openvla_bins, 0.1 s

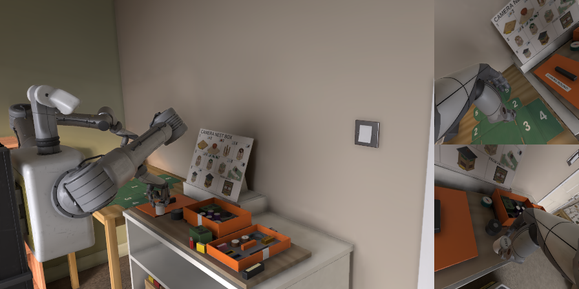R -239 248 1577, 4 98 21, 100 -3 -9, 17, tips 15 28 134, 16 75 135, 7 47 75, -11 44 66. L -412 54 1855, 4 98 21, -83 15 -54, 54, tips 13 -16 134, 25 -86 135, 6 -86 135, -11 -87 131. Base. Camera 665, -4 -98 -21

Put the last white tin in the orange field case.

142 118 124 128 136 130 5 128 128 128 128 128 128 128 128 127 128 129 127 128 128 128 128 128 128 133 128 128 128 128 128 128 128 128 128 128 128 128 128 128 128
